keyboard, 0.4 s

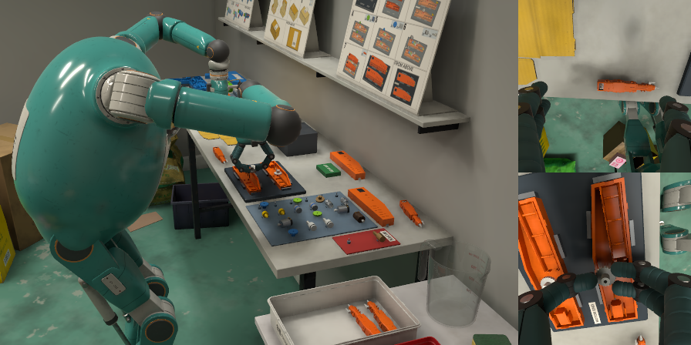R -29 622 1463, 0 100 0, -98 0 -17, 14, tips 0 -16 130, 12 14 131, -12 15 131. L -137 555 1727, -1 100 0, 30 0 -95, 126, tips 0 75 145, 12 -74 147, -12 -74 147. Base. Camera 661, -1 39 92, 100 2 0

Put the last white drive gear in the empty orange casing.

R> a6 f10 w9 q7 x14 middle 0 0 1
